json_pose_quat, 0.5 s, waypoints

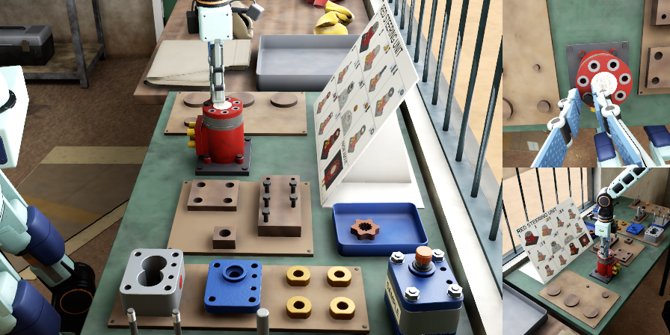R 480 79 969, 0 1 -100, -5 -100 -1, 19. Base. Camera 314 -1095 1527, 16 83 -53, 98 -21 -2
{"arm": {"position": [0.480, 0.079, 0.969], "rotation": [0.005, -1.000, 0.026, 0.002], "gripper": 0.019}, "base": [0.000, 0.000, 0.000]}

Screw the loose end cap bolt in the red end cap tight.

{"arm": {"position": [0.477, 0.085, 0.969], "rotation": [0.001, -0.849, -0.528, 0.003]}}
